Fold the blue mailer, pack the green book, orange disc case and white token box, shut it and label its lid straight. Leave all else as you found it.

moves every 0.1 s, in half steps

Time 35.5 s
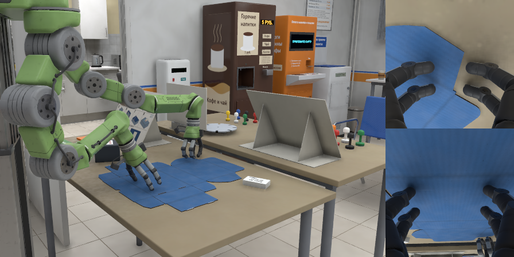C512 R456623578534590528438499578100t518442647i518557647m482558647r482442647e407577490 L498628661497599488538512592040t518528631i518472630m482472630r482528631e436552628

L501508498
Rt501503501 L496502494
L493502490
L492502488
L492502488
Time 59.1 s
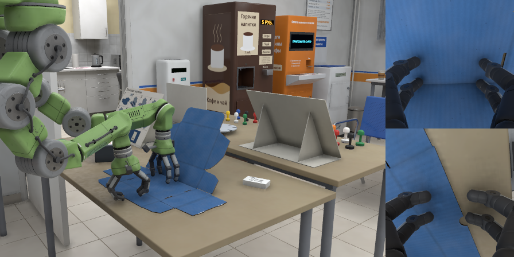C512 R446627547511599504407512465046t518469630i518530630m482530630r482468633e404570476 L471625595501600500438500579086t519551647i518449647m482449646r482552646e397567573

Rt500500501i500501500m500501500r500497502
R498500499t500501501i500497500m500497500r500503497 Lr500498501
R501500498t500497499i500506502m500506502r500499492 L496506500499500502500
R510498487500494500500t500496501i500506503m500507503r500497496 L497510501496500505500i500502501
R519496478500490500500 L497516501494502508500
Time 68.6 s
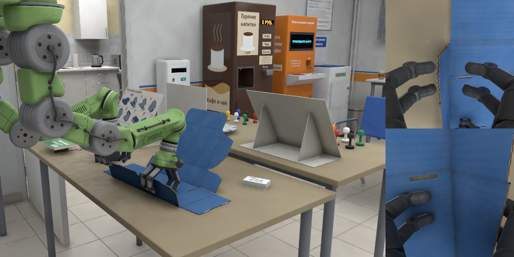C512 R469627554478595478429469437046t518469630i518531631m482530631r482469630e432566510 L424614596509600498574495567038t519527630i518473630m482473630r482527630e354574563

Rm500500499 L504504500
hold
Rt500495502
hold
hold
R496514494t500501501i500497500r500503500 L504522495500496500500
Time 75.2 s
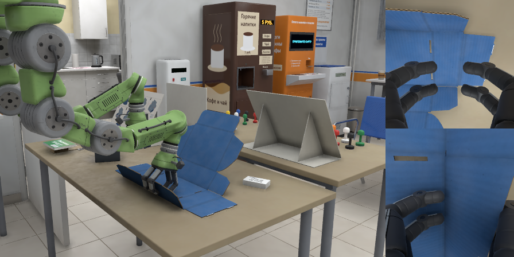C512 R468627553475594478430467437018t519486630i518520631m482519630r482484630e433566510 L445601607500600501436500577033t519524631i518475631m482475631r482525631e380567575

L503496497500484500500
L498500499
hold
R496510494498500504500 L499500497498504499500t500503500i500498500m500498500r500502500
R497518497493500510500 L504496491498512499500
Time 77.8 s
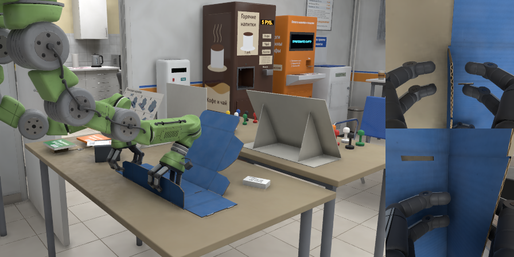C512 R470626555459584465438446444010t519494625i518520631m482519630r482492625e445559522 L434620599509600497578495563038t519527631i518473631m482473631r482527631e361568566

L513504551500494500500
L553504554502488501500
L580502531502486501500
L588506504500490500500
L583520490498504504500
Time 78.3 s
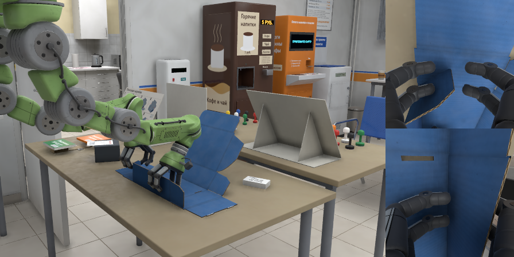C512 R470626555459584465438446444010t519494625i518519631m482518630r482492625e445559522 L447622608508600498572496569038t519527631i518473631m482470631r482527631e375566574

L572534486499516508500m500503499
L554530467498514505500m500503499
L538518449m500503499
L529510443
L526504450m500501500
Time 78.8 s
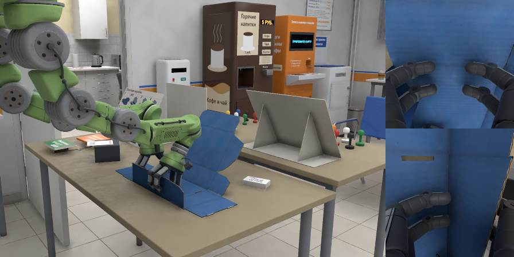C512 R470626555459584465438446444010t519494625i518520631m482519631r482492625e445559522 L460627599504600495578500563038t519527631i518473631m482474630r482527631e387563574

L516504472
L502502496
L476496529
L456490555m500499501
R489524486492500508500 L455488559
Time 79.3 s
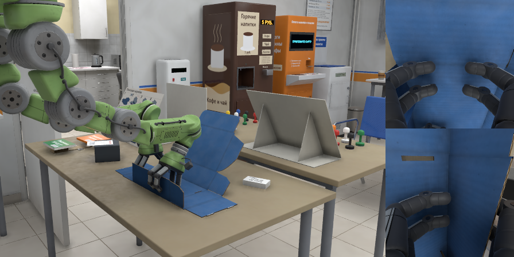C512 R470626555459584465438446443010t519494625i518520631m482519631r482492625e445559522 L458627601504600496577499563038t519527631i518473631m482475630r482527631e384564574

L463486554
L469486550m500499500
R489524486 L474486545
L484492528
L496498509
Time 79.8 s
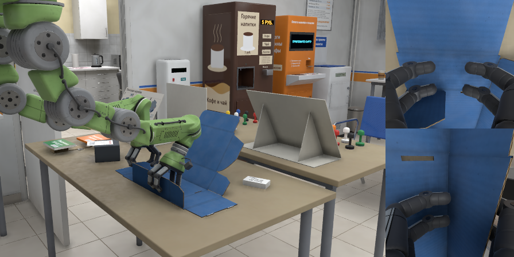C512 R470626555459584465437446444010t519494625i518520631m482519631r482492625e445559522 L449623613504600496577499563038t519527631i518473631m482473631r482527631e380563578

hold
hold
hold
L507496538498500495500
L513490575494502489500
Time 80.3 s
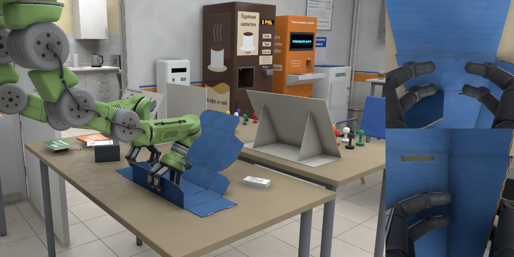C512 R470626555459584465437446444010t519494625i518520631m482519631r482492625e445559522 L449623614505600496578499563038t519527631i518473631m482473631r482527631e381563580

L514488589491502485500
L515490585491502485500
L523506573494500489500
L531522555498500495500
L539532535499500497500
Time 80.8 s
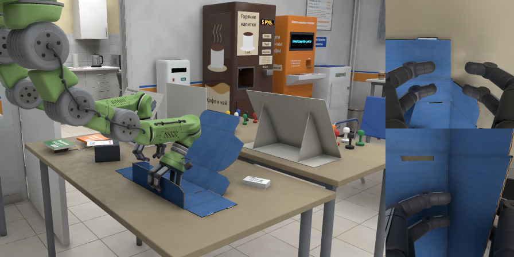C512 R470626555459584465437446444010t519494625i518520631m482519631r482492625e445559522 L455623637516598488578495562038t519527631i518473631m482473631r482527631e388556595

L545530513
L543518477
L535500445
L498478434505500502500
L465460435508500506500
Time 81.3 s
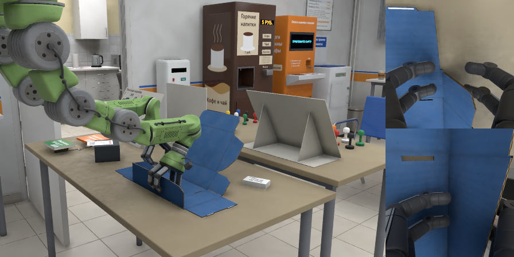C512 R470626555459584465437446444010t519494624i518520631m482519631r482493625e445559522 L464626632516598488578495562038t519527631i518473631m482473631r482527631e391556592

L469464425509498508500
L491478415510498511500
L494502423506500511500
L482524436501502512500
L475536443498500510500r500498499
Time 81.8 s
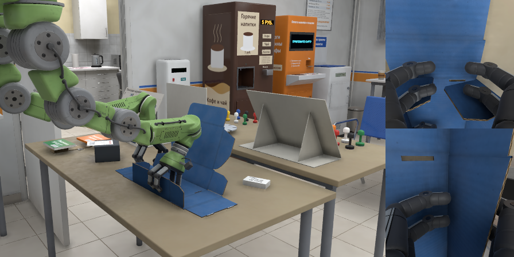C512 R470626555459584465437446444010t519494625i518520631m482519631r482492625e445559522 L456621611507600497578496563038t519527631i518473631m482473631r482528631e384562578

L478536447499500508500
L506526450
L537516455
L553512460499500502500
L546506470
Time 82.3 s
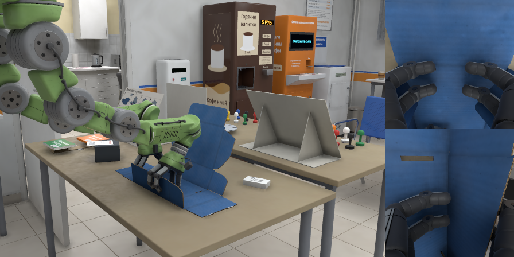C512 R470626555459584465437446444011t519494625i518521632m482520631r482492625e445559522 L460628598503600496578500563038t519527631i518473631m482474631r482526630e386564573

L504498506e503492503
L463490545m500499500e473500512
Re507504505 L452480555r500501501e468500514
Re507508505 L461472549e475494513
L467468545
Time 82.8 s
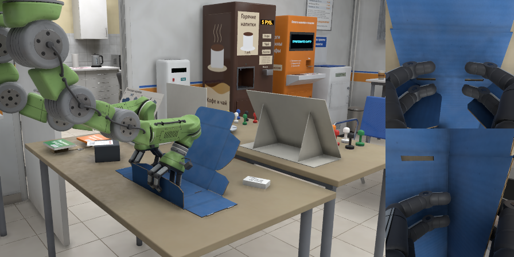C512 R470626555459584465437446444011t519494625i518521632m482520631r482492625e445559522 L454624605504600496578500563038t519527631i518473631m482473631r482526630e382563576

L472468540499494502500m500501500r500499500
L482468525500466504500t500497499i500504499m500504499r500496499
L493466510500434504500t500498500i500502500m500502500r500498500
L498460504500420504500t500498499i500503499m500503499r500497499
L501454503499418506500t499500500i500500501m500500501r500501500
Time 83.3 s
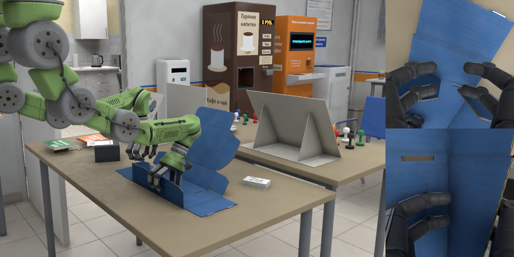C512 R470626555459584465437446444010t519494625i518521631m482520631r482492625e445560522 L449613612504600497546501589033t519525630i518475630m482475630r482524630e380561577

L505452498499418506500m500499500
L514452493500418504500i500499500m500499500
L524460484501418503500
L533472475500418504500t501500500
L530484476500418504500
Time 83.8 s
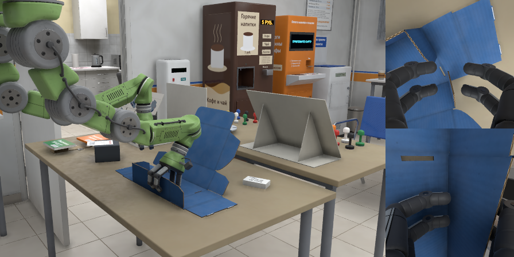C512 R470626555459584465437446444010t519494625i518520631m482519631r482492625e445560522 L453602609501600499469501595034t518525630i518475630m482475630r482525630e385558577

L523492482501424503500
L513496490502454501500
L505500498500484500500
hold
hold
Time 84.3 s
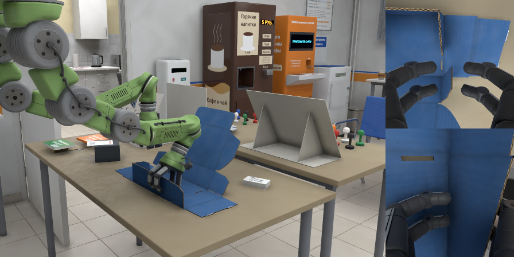C512 R470626555459584465437446444010t519494624i518520631m482519631r482492625e445560522 L456600607500600500437500578034t519525630i518475630m482475630r482525630e388558577

L506540501
L510578498
L508582497
L506568496t500497500i500502500m500503500r500498500
L505546493t500495500i500505500m500505500r500495500
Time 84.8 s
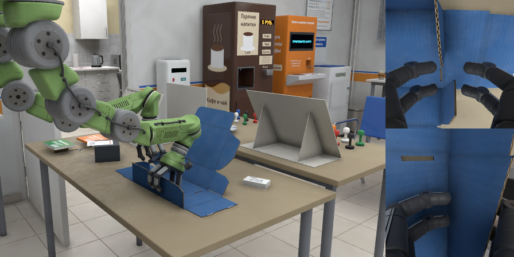C512 R470626555459584465437446444010t519494624i518520631m482519631r482492625e445560522 L457616606500600500437500578033t519524630i518475630m482475630r482525630e388564576

L508522491t500493500i500507500m500507500r500493500
L511508490t500491500i500505500m500505500r500495500
L511502490t500498500i500505500m500505500r500495500
L506502492t499500500i500505500m500505500r500495500
Lt500499500
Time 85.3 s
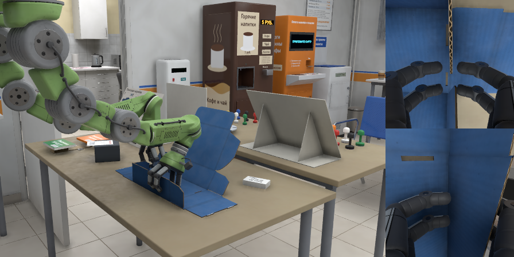C512 R470626555459584465437446444010t519494624i518520631m482519631r482492625e445560522 L459619604500600500437500578018t519517630i518482630m482483630r482518630e388565575

Lr500497500
L502500501t500497500i500504500m500504500r500496500
Lt500496500i500505500m500505500r500495500
Lt500496500m500505500r500495500
Lt500496500i500505500m500505500r500495500
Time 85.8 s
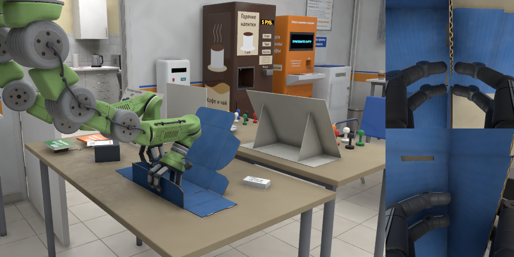C512 R470626555459584465437446444010t519494624i518520631m482519631r482492625e445560522 L459619604501600500437500578008t518513631i518488630m482489631r482512631e388565575

Lt500496500i500505500m500505500r500495500
Lt500496500i500505500m500505500r500495500
Lt500496500i500504500m500501500r500500499
Lt500500499i500502499m500502498r500497498
Lt500498497i500505496m500506496r500494496
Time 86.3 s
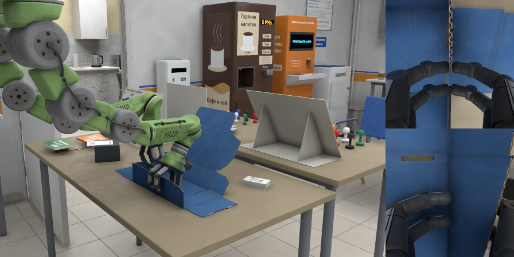C512 R470626555459584465437446444010t519494624i518520631m482519631r482492625e445560522 L459619604501600500437500578000t519509631i518493631m482493631r482509631e388565575

Lt500496496i500508494m500509495r500491495
L501504498
L499520493i500506496
L495540487
L495550481i500506497m500507496
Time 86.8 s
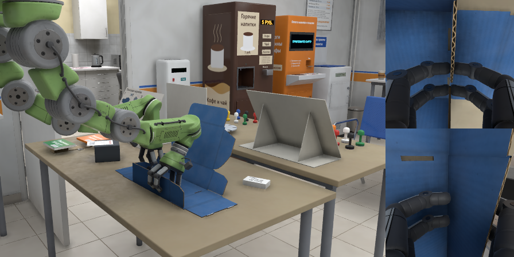C512 R470626555459584465437446444010t519494625i518520631m482519630r482492625e445560522 L458623602501600500437500578000t519509629i518494628m482493630r482508630e387566574

L503548477
L511538481
L514532484
L510534491i500505499r500493497
L506540496
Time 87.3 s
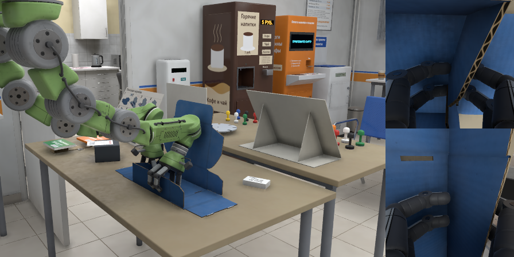C512 R470626555459584465437446444010t519494625i518519631m482518630r482492625e445560522 L460630598501600500437500578000t519510629i518495629m482493629r482507629e388568573

L504532500
Li500506497r500492497
hold
hold
R506510492511508494500t500492505i500499500r500492505
R522496490530516476500t500487506i500504500m500505501r500487505
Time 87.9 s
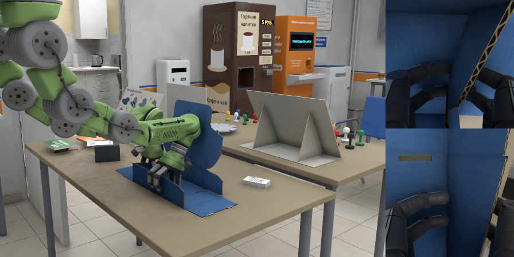C512 R470626555461587470434451443011t519491627i518518631m482518630r482489627e443562518 L461630598502600500437501578000t519510628i518494628m482493629r482507628e388568573

R536484477535512465500t500483505i500509500m500509500r500484503
R539478460535504461500t500486501i500510500m500510500r500488501
R542478449532500462500m500507500r500492500
R545482441526500466500i500504500
R543490440517500477500
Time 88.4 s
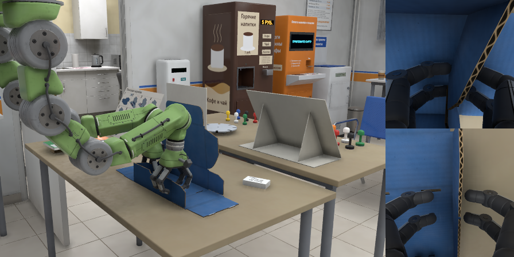C512 R482621544493600502422496438041t519471631i518528631m482528630r482472631e428577497 L461630598502600500437501578000t519510628i518494628m482493628r482507628e388568573

R538498442509500489500
R538502442506500496500
R541502450505502498500
R553504493501506498500
R564506539498510499500
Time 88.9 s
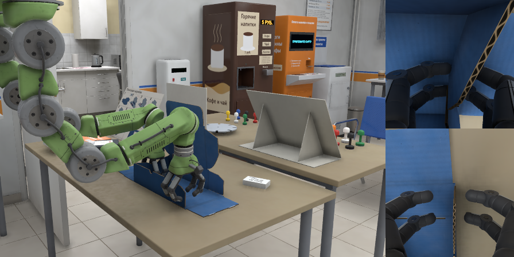C512 R494621532499600509420505440042t519471631i518529631m482528631r482471631e429578492 L461630598502600501437500578000t519510628i518494628m482493629r482507628e388568573

R548506571498512499500
R521508586500512500500
R507522584497498503500
R499532572491482505500
R479530558m500498500
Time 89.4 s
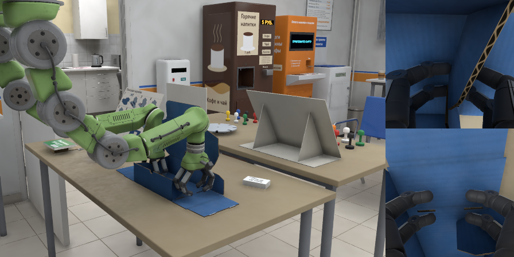C512 R500624550498600506419502441042t519471631i518529631m482530631r482471631e440572505 L461630598501600501437500578000t519510628i518494628m482493628r482507628e388568573

R459520548498496499500
R454512541
R458506536
R476504520
R495504502
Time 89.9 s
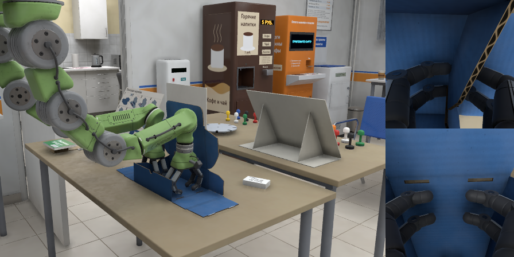C512 R491628562497600504422500438042t519471631i518529631m482526631r482471631e436573508 L461630598501600500437501578000t519510628i518494628m482493628r482507628e388568573

R519498471m500502500
R542492444m500503500
R550488441
R548488451
R544486458m500502500
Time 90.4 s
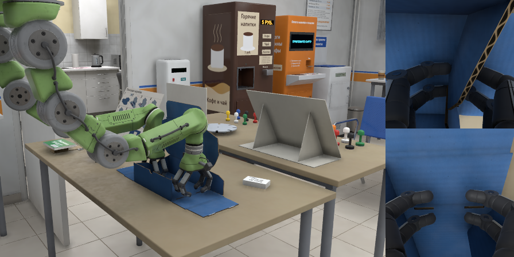C512 R500625550497600504421500438042t519471631i518529631m482529631r482471631e440573504 L461630598501600501437501578000t519510628i518494628m482493628r482507628e388568573

R544486460500500500500m500501500
R550490465505500502500m500499500
R557494468514500504500m500499500
R559496469515500505500
R560496474515500505500
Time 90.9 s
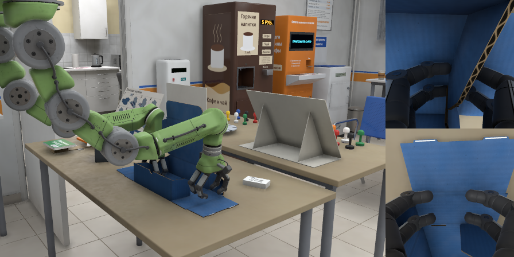C512 R512623542495599511421503438042t519471631i518529631m482529631r482471631e449569501 L461630598502600500437501578000t519510628i518494628m482493628r482507628e388568573

R561492494512500503500
R560492517
R548494536502500501500
R530498546
R493502551
